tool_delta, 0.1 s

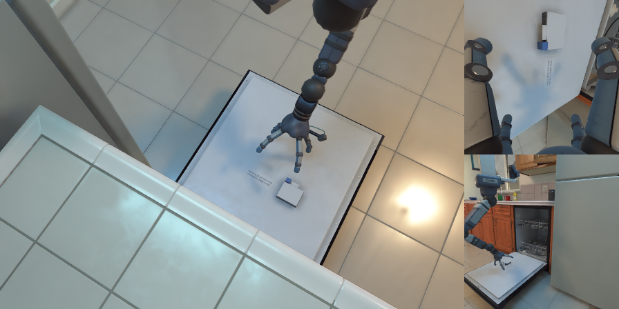R 167 1273 490, -29 82 -49, -90 -40 -15, 150, tips 0 -99 139, 99 0 139, 0 99 139, -100 0 138. Base. Camera 1562, -1 94 35, 100 1 0

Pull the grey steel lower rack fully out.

R538538518500500500500t500511507i488500507m500488507r511500507
